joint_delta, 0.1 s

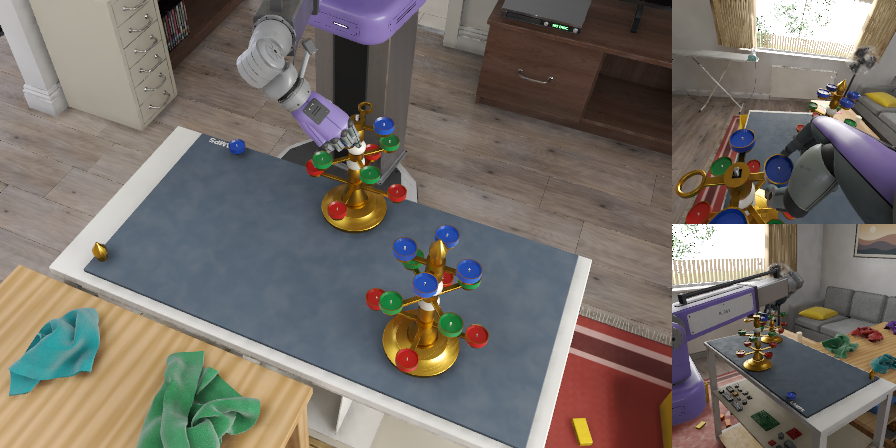R joints -23 96 175 45 -92 -39, 569 387 285, -49 11 -86, 25 97 -2, 22, tips 14 16 122, 15 72 123, 7 34 75, -8 30 69, -18 31 61. Torso joints 686. Base. Camera 1416 889 1163, -55 -35 -76, -53 85 0

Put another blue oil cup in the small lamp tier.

R504505498500503505505t500495500i500505500m500500501r500500501l500500501 B500500500
